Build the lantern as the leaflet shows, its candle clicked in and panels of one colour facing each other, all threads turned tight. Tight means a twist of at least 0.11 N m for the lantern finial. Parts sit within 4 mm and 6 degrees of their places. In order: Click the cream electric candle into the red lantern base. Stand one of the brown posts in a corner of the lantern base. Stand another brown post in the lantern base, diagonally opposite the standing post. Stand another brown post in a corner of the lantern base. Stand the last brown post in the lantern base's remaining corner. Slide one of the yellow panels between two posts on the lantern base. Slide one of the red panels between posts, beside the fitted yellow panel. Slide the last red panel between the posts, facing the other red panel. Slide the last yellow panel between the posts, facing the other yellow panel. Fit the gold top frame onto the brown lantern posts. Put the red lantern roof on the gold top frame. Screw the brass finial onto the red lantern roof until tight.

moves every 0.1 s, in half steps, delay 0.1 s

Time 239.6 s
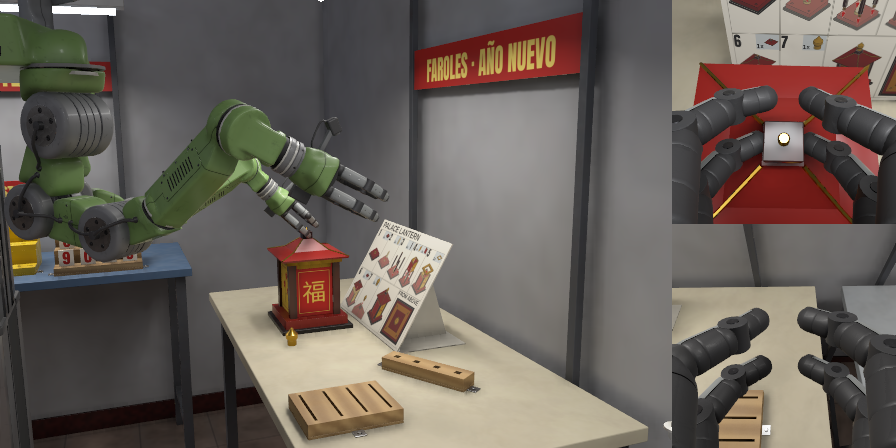C510 R515539508581550530535500406017t518483647i518517646m482517646r482483647e405550517 L481580687567570522532500405000t518510639i518495638m482481645r482519645e376563636

Lt500475481i500532471m500556450r500444450
Lt500481487i500526481m500552460r500449460
Lt500486491i500520487m500547468r500454468
Lt500492495i500513493m500540476r500460476
Lt500498498i500505497m500533483r500467483
Lt500504501i500497502m500525489r500475489
Lt500509504i500488506m500516495r500484495
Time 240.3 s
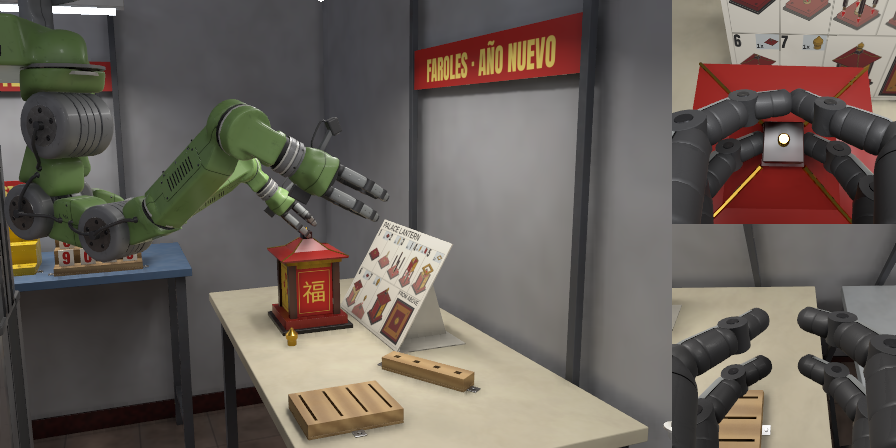C510 R515539508581550530535500406017t518483647i518517646m482517646r482483647e405550517 L481580687567570522532500405000t518509638i518498636m482481645r482519645e376563636

Lt500514506i500480509m500506499r500494499
Lt500501502i500497502m500520492r500480492
Lt500477488i500529480m500544472r500456472
Lt500460471i500549453m500557447r500443447
